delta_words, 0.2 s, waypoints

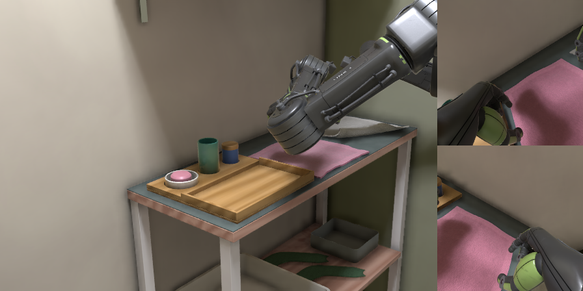R 308 451 1525, -12 98 -13, -72 1 69, 28, tips 15 17 124, 15 77 125, 6 44 74, -10 40 66, -21 39 60. L 176 450 1380, 13 99 11, 71 -2 -70, 26, tips 15 -18 125, 15 -75 126, 6 -43 74, -10 -40 66, -22 -39 60. Base. Camera 544, -1 33 95, 100 4 0

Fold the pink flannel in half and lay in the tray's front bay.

R down 1 open 1t500500500i500500500m500500500r500500500l500500500 L down 1 open 2t500501500i500498500m500500500r500500500l500500500 B500500500
